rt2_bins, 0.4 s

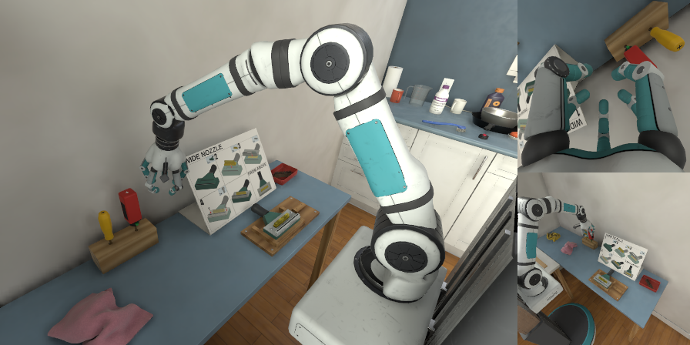R 681 145 268, 26 1 -96, 96 0 26, 54, tips 0 -40 145, 31 -10 145, 19 26 145, -19 26 145, -31 -10 145. Base. Camera 49 496 753, 52 -67 -53, -75 -65 8

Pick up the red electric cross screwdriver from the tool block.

0 171 175 128 126 135 127 155 128 127 129 134 126 130 132 133 130 124 133 130 123 126 130 128 128 128
